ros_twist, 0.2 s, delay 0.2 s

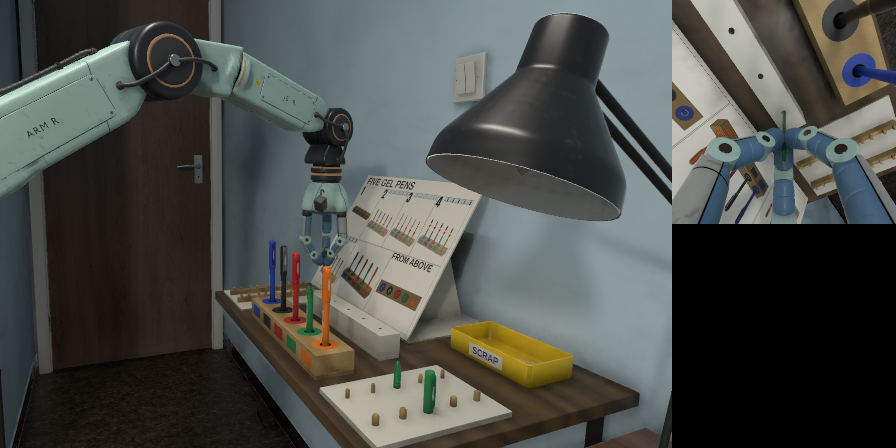R 608 87 112, 0 0 -100, -31 95 1, 1, tips 0 -8 147, 7 4 146, -7 4 147. Base. Camera 31 -698 309, 60 79 -13, 79 -61 2

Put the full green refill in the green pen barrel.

twist: {linear: {x: -0.049, y: -0.060, z: 0.199}, angular: {x: 0.00, y: 0.00, z: 0.00}}
gripper: {position: 0.000}
thumb: {thumb_x: 0.000, thumb_y: 0.000, thumb_z: 0.000}
index: {index_x: 0.000, index_y: 0.000, index_z: 0.000}
middle: {middle_x: 0.000, middle_y: 0.000, middle_z: 0.000}
cmd_vel: {linear: {x: 0.000, y: 0.000}, angular: {z: 0.00}}
